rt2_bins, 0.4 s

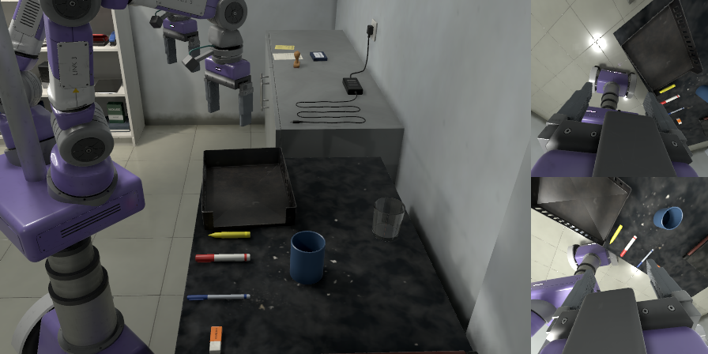R 292 -353 366, 0 0 -100, 0 -100 0, 94. L 429 -15 370, 0 0 -100, 0 -100 0, 94. Camera -371 -1090 805, 62 58 -52, 69 -73 0

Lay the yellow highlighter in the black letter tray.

0 129 129 118 128 128 121 109 128 128 128 128 128 128 0
